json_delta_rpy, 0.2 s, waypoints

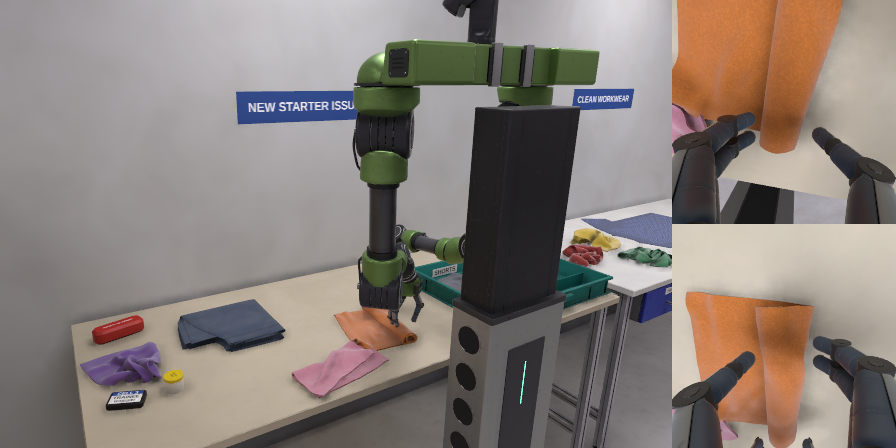R 506 -86 66, 0 9 -100, 0 -100 -9, 63, tips 0 -41 145, 12 39 147, -12 40 147. L 334 -69 66, 0 11 -99, 0 -99 -11, 62, tips 0 40 146, 12 -39 147, -12 -39 147. Base. Camera -797 876 815, 82 -49 -28, -51 -86 0

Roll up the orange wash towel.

{"right": {"position": {"x": -0.1, "y": -1.1, "z": -16.6}, "rotation": {"roll": 4.7, "pitch": 0.3, "yaw": 0.0}, "thumb": {"thumb_x": 0.0, "thumb_y": -0.3, "thumb_z": 0.0}, "index": {"index_x": 0.0, "index_y": 0.4, "index_z": 0.0}, "middle": {"middle_x": 0.0, "middle_y": 0.4, "middle_z": 0.0}}, "left": {"position": {"x": -0.1, "y": -1.1, "z": -16.4}, "rotation": {"roll": 4.7, "pitch": 0.3, "yaw": 0.0}, "grip": 0.50, "thumb": {"thumb_x": 0.0, "thumb_y": 0.6, "thumb_z": -0.1}, "index": {"index_x": 0.0, "index_y": -0.5, "index_z": 0.0}}}
